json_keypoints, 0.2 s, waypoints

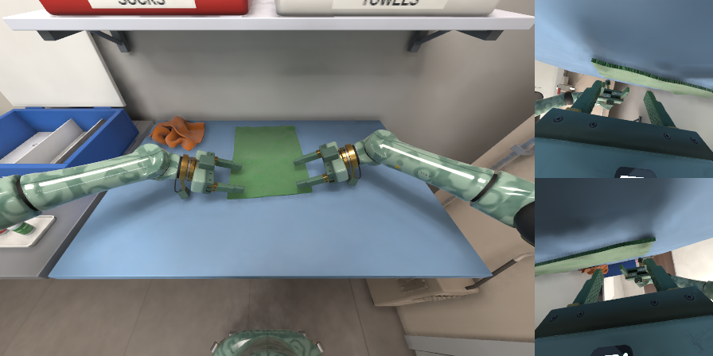R 554 -93 838, 0 90 -44, -100 0 -1, 75. L 537 82 837, 15 -89 -43, 99 16 0, 75. Base. Head 0 50. Camera 207 0 1228, 64 0 -77, 0 -100 0
{"right": {"points": [554.7, -201.4, 890.9, 602.0, -93.3, 838.7, 507.0, -93.7, 838.1]}, "left": {"points": [519.6, 189.2, 888.3, 584.1, 90.0, 837.0, 490.8, 74.6, 836.7]}, "base": [0.0, 0.0, 0.000], "head": [-0.001, 0.873]}

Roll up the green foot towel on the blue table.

{"right": {"points": [554.3, -201.2, 875.9, 601.7, -93.2, 823.6, 506.7, -93.5, 823.1]}, "left": {"points": [521.1, 189.5, 875.4, 585.1, 89.9, 824.3, 491.7, 75.1, 823.8]}}
